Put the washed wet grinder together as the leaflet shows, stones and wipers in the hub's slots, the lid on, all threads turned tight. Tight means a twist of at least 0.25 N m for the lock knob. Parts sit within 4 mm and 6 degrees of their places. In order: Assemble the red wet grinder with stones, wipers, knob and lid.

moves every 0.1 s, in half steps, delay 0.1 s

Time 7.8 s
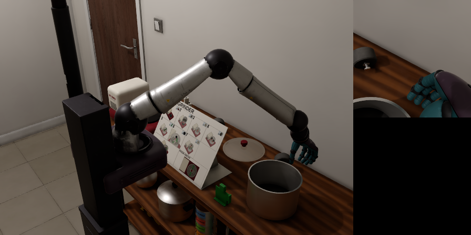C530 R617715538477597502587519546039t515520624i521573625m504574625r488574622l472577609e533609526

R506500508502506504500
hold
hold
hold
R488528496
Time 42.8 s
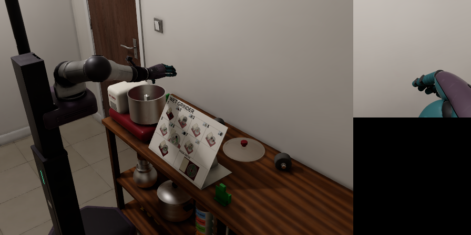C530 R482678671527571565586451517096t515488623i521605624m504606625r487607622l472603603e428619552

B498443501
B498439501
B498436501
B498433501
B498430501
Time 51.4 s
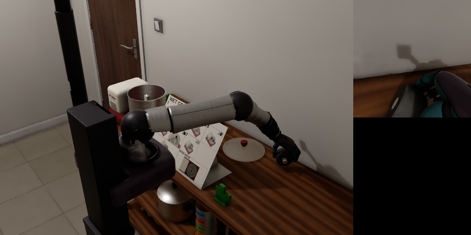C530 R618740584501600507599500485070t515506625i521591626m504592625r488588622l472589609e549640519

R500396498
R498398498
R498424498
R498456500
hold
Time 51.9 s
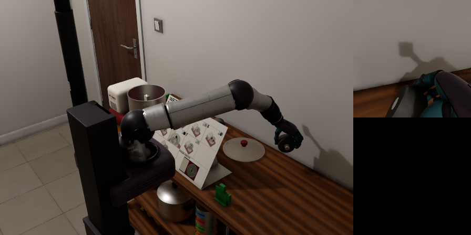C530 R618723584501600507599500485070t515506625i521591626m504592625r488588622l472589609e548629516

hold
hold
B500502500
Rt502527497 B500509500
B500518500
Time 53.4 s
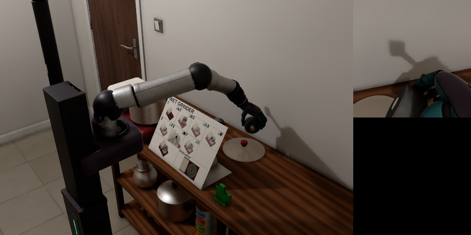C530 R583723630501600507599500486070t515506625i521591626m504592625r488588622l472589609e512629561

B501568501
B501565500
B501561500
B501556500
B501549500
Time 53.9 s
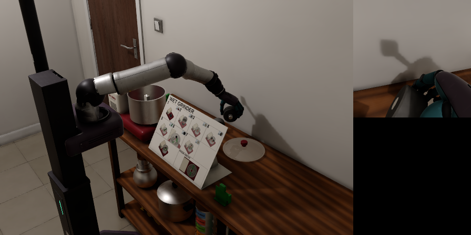C530 R561723657501600507599500486070t515506625i521591626m504592625r488588622l472589609e491629589

B501542500
B501534500
B501526500
B500516500
B500507500
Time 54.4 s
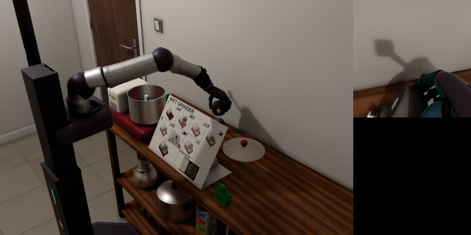C530 R551723671501600506599500486070t515506625i521591626m504592625r488588622l472589609e481629602

Rt503526497i499483500m500491500
hold
hold
hold
R460472506500492500500
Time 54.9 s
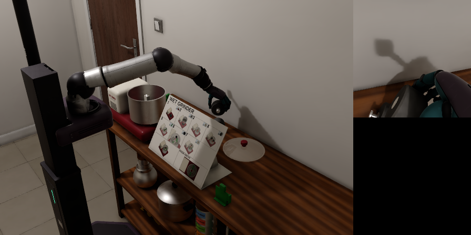C530 R551723671501600507599500486070t516506625i521591626m504592626r488588622l472589609e481629602

R424450514502482500500
R394430520502476500500t501525498i499484500
R384426520502474500500
R382428522500474500500t500523498m500492500
R382428522500474500500t500526497i500483500
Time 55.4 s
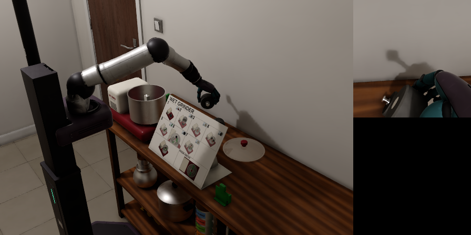C530 R532711675501600507600499501070t516506625i520591626m504592626r488588622l472589609e476614597

R382428522502472500500t501529496i500481499m501489499r500498500l500499500
R382428522502472502500e466436478
R382430522502472502500e466442480
R382434522500474502500
R380440522500472500500t501527497i500483500m500490499
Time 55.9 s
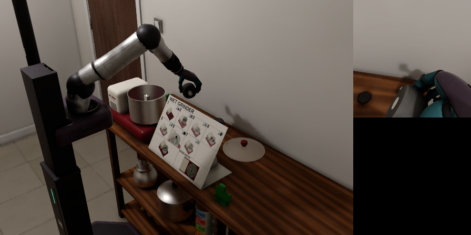C530 R507698680499600508598499520070t515506625i521591625m504591626r488586622l472588609e468599593

R378446522500472500500t501524498i500484500m500491500
R378452522502472502500t501523498i499485500m500492499
R376460524502472502500t501522498
R376470522502472502500t501521498i499486500e474474504
R376480524502472502500i500486500
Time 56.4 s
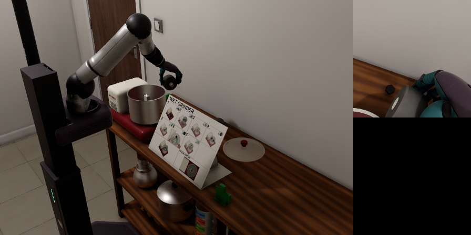C530 R482689685497600508592499540070t515506625i520591626m504591625r488586622l472588609e460589593

R382492522500472502500
R388502520500474502500
R394512520500476500500t501520499i500487500m500493500
R400520520502476500500
R406528518502478500500t501519499
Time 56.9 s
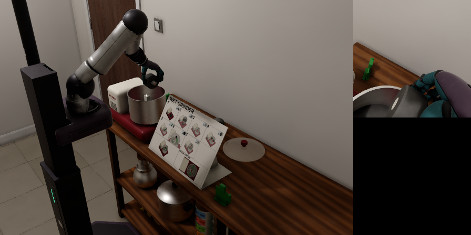C530 R458690690495600508583499556070t515506625i521591626m504591626r488586622l472588609e458588598

R416534516502480502500t501520499e514526544
R438544514t501521498e520536548
R462546512e524540544
R482534506t501522498i499486500
R492516502500498500500t501521499
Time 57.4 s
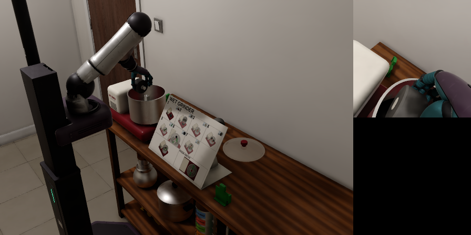C530 R446699693494599508578500563070t515506624i521591626m504591626r488586622l472588609e462594607

R498502498t501520499i500487500
Rt501519499
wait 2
Ri499488500
hold
R502494496
hold
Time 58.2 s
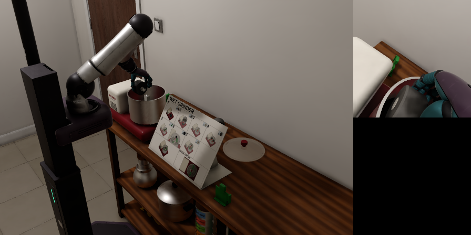C530 R446700693494600508577500564070t515505624i520591625m504591626r488586622l472588609e462595608

hold
R500496496
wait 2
R500508498
R502520498502502500500
R502538498
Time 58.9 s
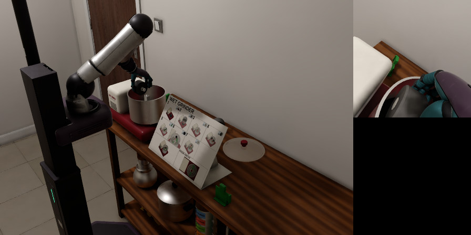C530 R446701693494600508577500563070t515505624i520591625m504591626r488586622l472588609e463596609

R502548496
R500552496
R502550494
R502544496500500500500e520544518
R500542496
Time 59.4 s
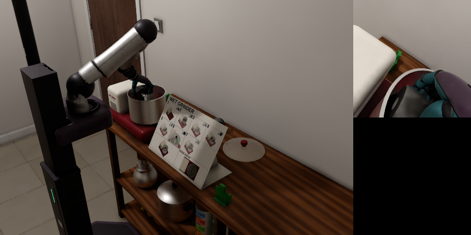C530 R447712693494599508578500563070t515505624i520591625m504591626r488586622l472588609e467604613

R500544496
R500548496
R500546496
R500538496
R500522498
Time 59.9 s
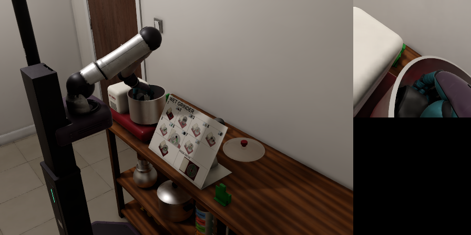C530 R447722693494599508578500563070t515505624i520591625m504591626r488586622l472588609e471613617

hold
R498500498
hold
hold
R500496496t500519499i500488500
hold
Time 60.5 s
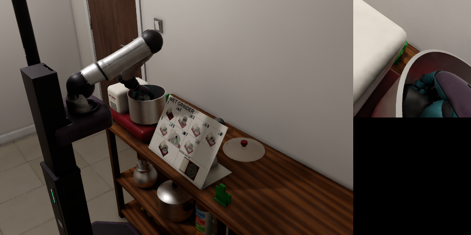C530 R447725693494599508578500563070t515505624i520591625m504591626r488586622l472588609e471614618

R500498496t500509500i500494500m500497500
Rt501500500i499500500m500499500
Rt500498500i500502500m500502500r500502500l500502500
Rt500496500i500504500m500504500r500505500l500504499
Rt500492500i500507500m500507500r500511500l500510496
Ri500505500m500505500l500508497
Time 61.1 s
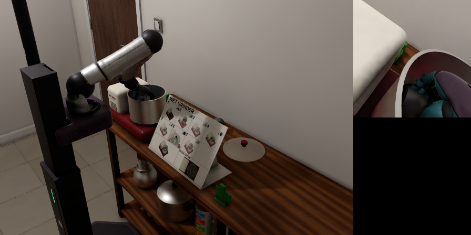C530 R447725693494599508578500563081t515500624i520596625m504596626r487592622l472593607e471614618

Rt500496500i500501500m500501500
hold
R498480498
R498446498t500501500e486458480
R500416498e476432464
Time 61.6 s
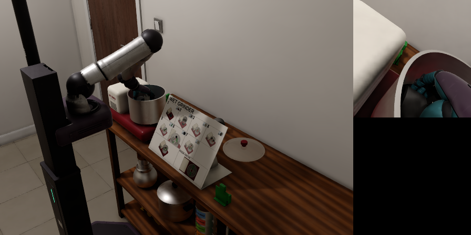C530 R447722693494599508578500563086t515496624i520597625m504597626r487597622l472598605e470612617

R504400496504502502500e470422452
R508400494510504504500e472426440
R514404492518508506500e478440430
R518412490524510508500e486454420
R524416488528512508500e490466416
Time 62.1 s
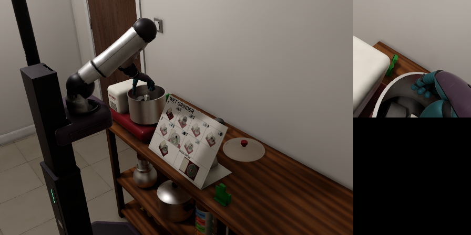C530 R449702693492598517580497560085t515497624i520597625m504597626r487597622l472598605e465597604

R526422488532514508500
R528424486538516510500
R532430484544518512500
R538438482550520512500e530542396
R542444482554522512500e544574394
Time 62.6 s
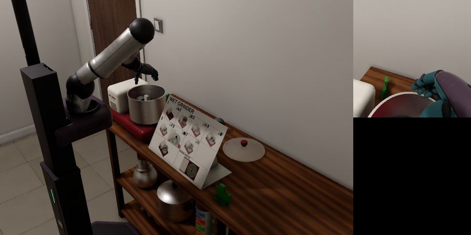C530 R454688691489591541586489549085t515497624i520597625m504597626r488597622l472598605e465595589

R544448482558524512500
R536456486552520510500
R520470490534514506500
hold
hold
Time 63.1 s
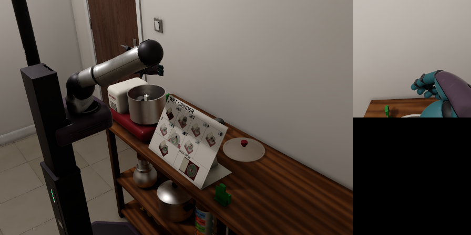C530 R462678689491571570593481532085t515497624i520597625m504597626r488598622l472598605e473611570

R498500500
hold
hold
Rt500499500i501501500m500501500r500499500
Rt500496500i502504500m501503500r500481498l501492503
Rt500493499i502507499m501506500r501455483l504465502
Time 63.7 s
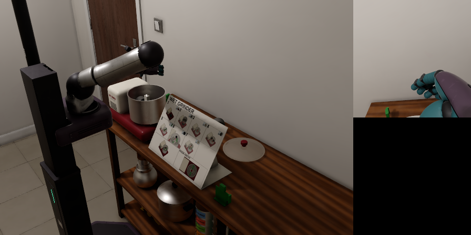C530 R462678690491571570593481531087t515496624i521598625m504598626r488596622l472598606e473611570

Rt501493499i502506499m502507500r502449458l507444482
Rm502506500r502467450l506454457
Rr501489469l502480456
Rt500499500l500498474
Rr500500498l500501494
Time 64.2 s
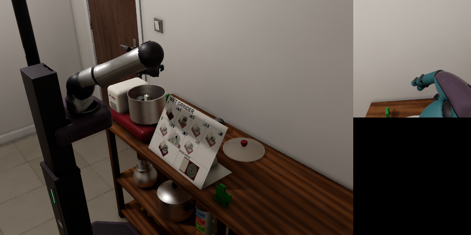C530 R462678690491571570593481531096t516488623i523605624m507606626r490540571l479538565e473611570

Rr501500498l501500498
Rr501500498
R508502496t500505501i500495501m500495499r500500497l500501498
R546514490494506496500
R586528482490514494500t500504501m500496500
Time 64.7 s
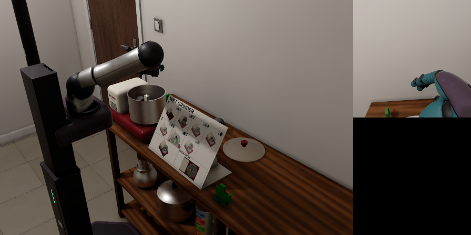C530 R464679689491571570593481531094t515492624i523601625m507602625r490540567l479539560e473611569

R616540474494518494500e504522478
R626546470500520494500e514548468
R628550468502520494500e516556468
R626552470498520494500e516552480
R624554472494520496500e514542490
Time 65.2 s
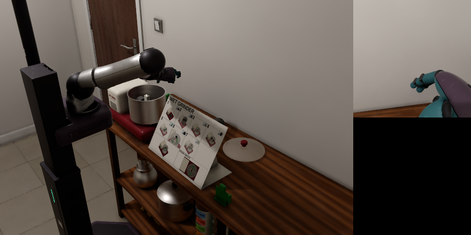C530 R490688684504573568596478518092t515493624i523600625m507601626r490540567l479539560e475619564

R622554474490520496500
R620556474484518498500
R618556476478518500500
R614556478470518502500
R610554482462516504500e504466582
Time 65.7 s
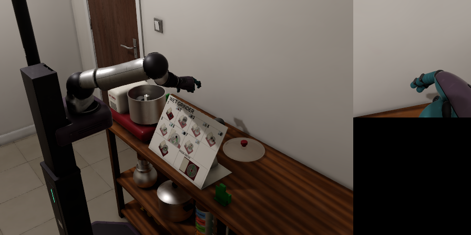C530 R516701679513581557597479509092t515493624i523600625m507601626r490540567l479539560e477620569

R604552484454516506500
R600550486448516508500
R594546488442516510500e494474630
R588542492440514512500
R582540494436512512500
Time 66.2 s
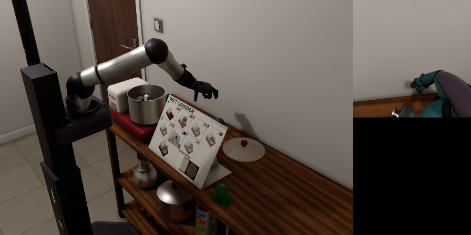C530 R538713674512597523599487504092t515493624i523600625m507601626r490540567l479539560e477615593

R574540496434512514500
R566540496432512516500
R554536496436510518500
R532526496454506514500
hold
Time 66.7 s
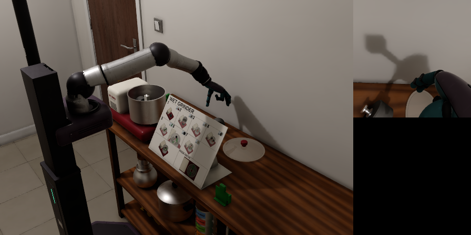C530 R552720672501598478600499500092t515493624i523600625m507601626r490540567l479539560e478630615

hold
hold
hold
hold
hold
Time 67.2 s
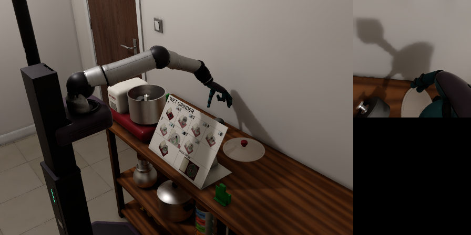C530 R552721672500597474600500499092t515493624i523600625m507601626r490540567l479539560e477632617

hold
R498500500
hold
hold
R498498498
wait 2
R498532498
R498564498
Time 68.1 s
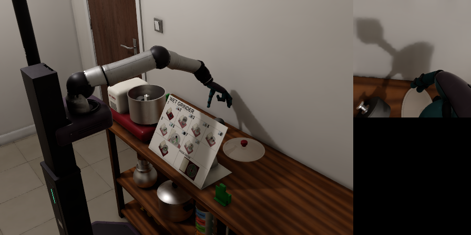C530 R552722672500597474600500499092t515493624i523600625m507601626r490540567l479539560e477632618

R498588498
R500590498
R498588498
R498586498
R498578498
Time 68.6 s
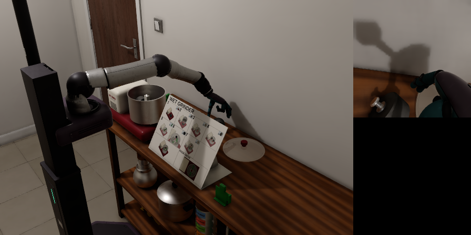C530 R552739672499597474600500499092t515493624i523600625m507601626r490540567l479539560e478643621

R498566498
R498542498
R498520498
hold
hold
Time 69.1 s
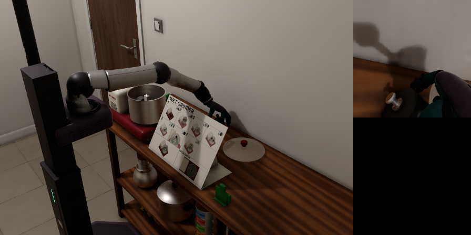C530 R552750672500597474600500499092t515493624i523600625m507601626r490540567l479539560e477652623

hold
Rt500512500i500488500m500489500
hold
Rt500510500i500491500m500490500
Rt500508501i500498501m500497500r500501498l500500499
Rt501524500i499490501m499491499r500500497l500500497
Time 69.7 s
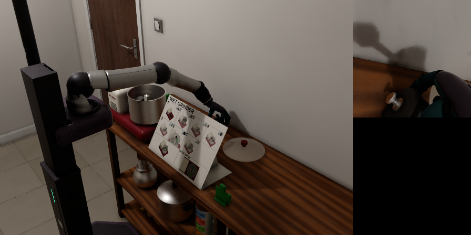C530 R552750672500597474600500499073t515503625i523591626m507591626r490540566l478539559e477652623

Rt502538496i499482500m499484498r500500497l501500497
R498488498t502538494i499481499m500483497r500500497
R500472498t502539493i499479498m500481496r500500497l501501498
R500452498r500500497l501500498
R500434498r500500497l500500498
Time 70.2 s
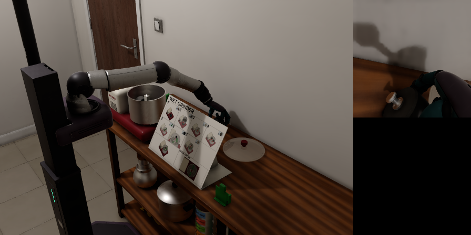C530 R552747672500597474600500499069t516505625i524590626m507590625r490540561l479540555e477650622

R498422500t502537494i499481499m499482497r500500497l500500498
R498414500t501535495i499482500m499484498l500500498
R498424500t501533496i499484500m499485498r500501498l500501498
R498450498t501531496m500486498r500501498l500501498
Rt501530496
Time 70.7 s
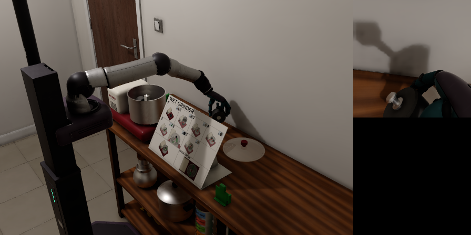C530 R552733672500597474600500499070t516505625i524590626m506590625r490541558l478541552e478639619

Rr500501499l500501499
hold
hold
Rt500528497i499486499m499487498r499501499
R492490500t500526498i499487500m499488499
R462468500500492500500t500525498r500502499
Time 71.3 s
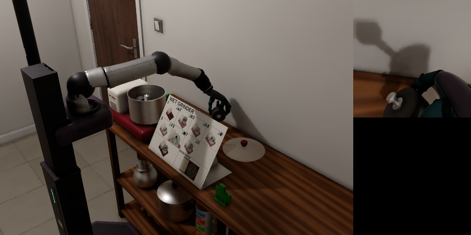C530 R551732672500597474600500499070t516505625i524590626m506590625r490542556l478542551e478639619

R428444500500484500500t500524498m500489499
R400424500500478500500i499487500r500501500
R388418498500476500500
R386416500500476500500
R386416500500476500500
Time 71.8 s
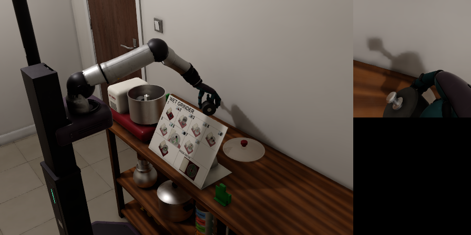C530 R533719672504597475599499513070t516505625i524590626m507590625r490543556l478542551e475618612

R386416500500476502500
R386416500498476502500
R384416500498476502500e456418466
R384416500498476502500
R384418500500476502500
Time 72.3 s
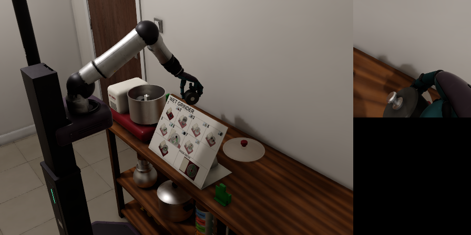C530 R510702673508596475595500531070t516505625i524590626m507590625r490543556l478542551e466598605

R386422500500474502500
R386432500500474500500
R386442500500476500500
R386454500498476500500
R390464500498476502500
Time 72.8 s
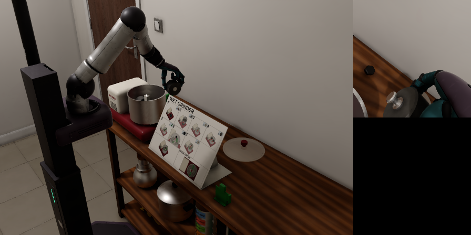C530 R487689673513596477588499547070t516505625i524590626m507590625r490543556l478542551e453584599

R396482500498478502500
R406496500500480502500
R420514498500482502500
R434524498500484500500e504506514
R450536496500488500500e518516520
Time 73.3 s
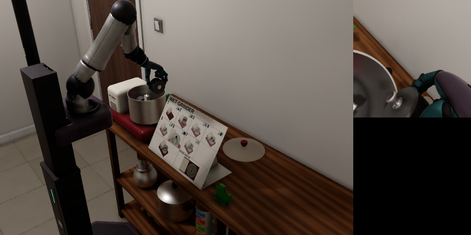C530 R468690673516596478580500560070t516505625i524590626m507590625r490543556l478542551e448580600

R462544494500492500500e524524524
R480548492e526526524
R494546488500498502500e526526520
R500530490e518518512
Re510510506
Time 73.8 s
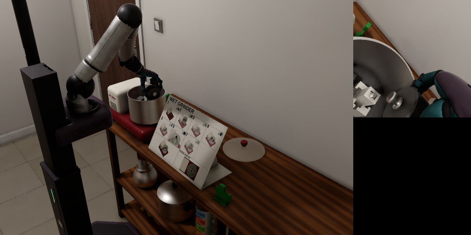C530 R464699672516596479578501563070t516505625i524590626m507590625r490543556l478542551e453585605

R500502496
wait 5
R500494498
hold
hold
R500506496500500498500
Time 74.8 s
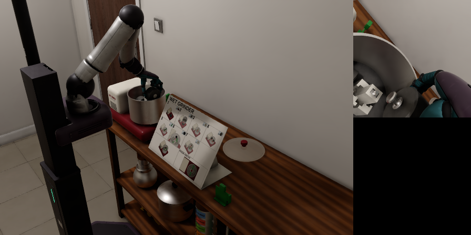C530 R464700672516596479578501563070t516505625i524590626m507590625r490543556l478542551e454585605

R502520496500500496500
R500538496
R500548498
R498552500
R498550500
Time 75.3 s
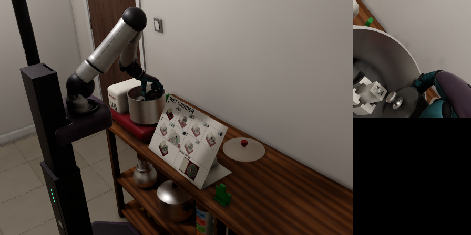C530 R464707672517596479578500563070t516505625i524590626m507590625r490543556l478542551e458591610

R496544500500502500500
R498540498
R496542498
R498548498e526548524
R498546498
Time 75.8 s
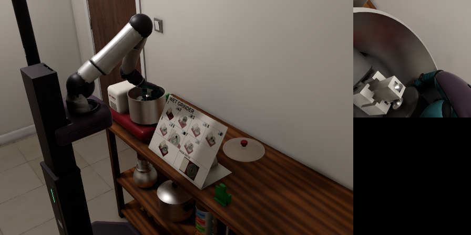C530 R464717672517596478579500562070t516505625i524590626m507590625r490543556l478542551e463599616

R500538498
R498522498
hold
hold
hold
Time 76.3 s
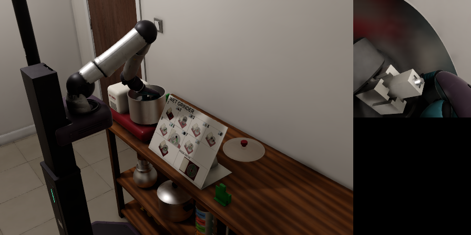C530 R464724672517596478578500562070t516505625i524590626m507590625r490543556l478542551e465604618

hold
R500500498t500512500i499494500m500494499
Rt501500500i500499500m500499500
Rt500498500i500502500m500502500
Rt500497500i500504500m500504500
Rt499494500i500507500m500507500r500499502l500499501
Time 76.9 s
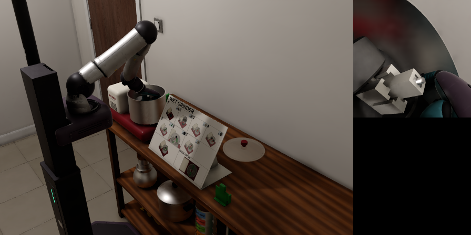C530 R464724672517596478579500562076t516502625i524593626m507593625r490543556l478542551e466604618

Rt499494500i500505500m500505500r500500504l500500503
Ri500502500r500499504l500499503
Rt500499500r500497504l501498506
R500482498r500497504
R500454498m499500500r500499505l500500503
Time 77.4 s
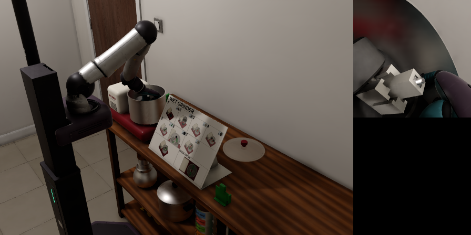C530 R464724672517596478579500562086t515496625i524597626m507597626r490540562l479539557e465604618

R500430498l500500502
R498418496
R498418498r500500501e462436458
R500420498502500500500e462442456
R502424496504502500500e464448454
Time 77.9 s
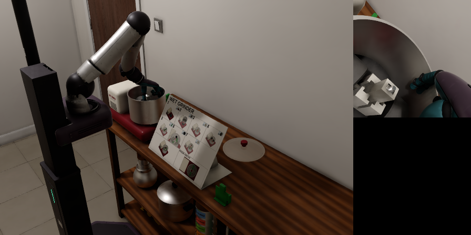C530 R464708672517596479579499562086t515496625i524597626m506597626r490540566l478539559e458591610

R504430496510504498500
R508436496516506498500
R512442494522510498500
R516446492530514496500
R518452492538516494500
